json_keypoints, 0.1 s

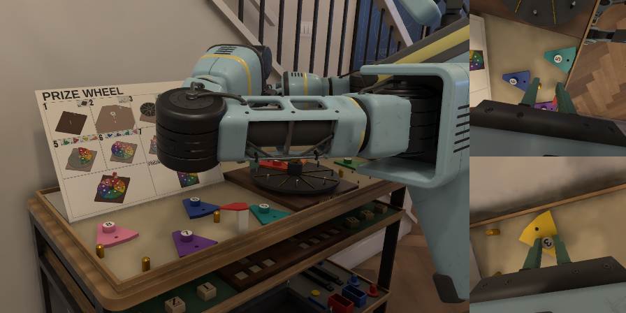R 704 37 33, 35 0 -94, -1 -100 0, 24. L 378 299 140, 0 0 -100, -100 0 0, 33. Base. Camera -234 851 408, 73 -61 -30, -64 -77 2
{"right": {"points": [661.8, 36.9, 145.1, 704.3, 58.9, 32.8, 704.0, 14.8, 32.8]}, "left": {"points": [378.0, 299.1, 260.4, 351.2, 299.3, 140.4, 404.4, 299.2, 140.4]}, "base": [0.0, 0.0, 0.000]}

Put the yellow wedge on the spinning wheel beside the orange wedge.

{"right": {"points": [654.7, 37.6, 168.0, 696.7, 52.5, 55.4, 694.5, 19.4, 55.1]}, "left": {"points": [377.7, 299.2, 260.5, 351.2, 299.3, 140.4, 404.3, 299.2, 140.5]}, "base": [-0.1, -0.1, 0.000]}
